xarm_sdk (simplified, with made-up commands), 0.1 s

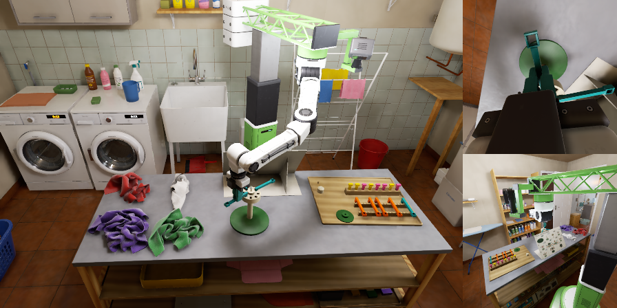R 630 -554 201, 0 0 -100, -97 -24 0, 9. Base. Camera 1477 -1005 1074, -74 37 -56, 44 90 0
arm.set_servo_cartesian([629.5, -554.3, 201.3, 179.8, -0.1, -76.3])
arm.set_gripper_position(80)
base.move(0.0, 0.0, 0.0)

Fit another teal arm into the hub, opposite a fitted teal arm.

arm.set_servo_cartesian([629.7, -554.4, 196.9, 179.8, -0.1, -76.3])
arm.set_gripper_position(0)
